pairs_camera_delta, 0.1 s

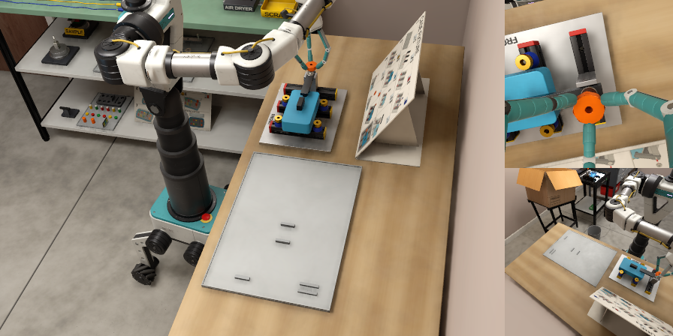R 189 -334 1990, 11 69 72, 85 -44 29, 31, tips 0 -22 198, 19 11 199, -19 11 199. Base. Camera 1375, -9 -68 -72

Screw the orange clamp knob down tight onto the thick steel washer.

position x=-3 y=+2 z=+4 rotation rx=+0.0 ry=+0.0 rz=+0.1 grip=-15 thumb thumb_x=+0 thumb_y=+14 thumb_z=-4 index index_x=-19 index_y=-12 index_z=-8 middle middle_x=+19 middle_y=-12 middle_z=-7 | base forward=+0 left=+0 turn_left=+0.0
